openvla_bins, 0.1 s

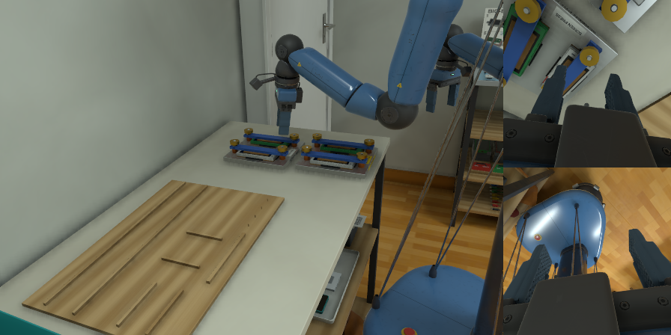R 635 -209 1453, 6 90 43, 87 -26 42, 94. L 90 -119 1253, -4 86 50, 4 50 -86, 48. Base. Camera 567, -6 -90 -44

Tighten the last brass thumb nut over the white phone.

128 128 128 128 128 128 255 128 116 120 135 123 137 189 128 128 128
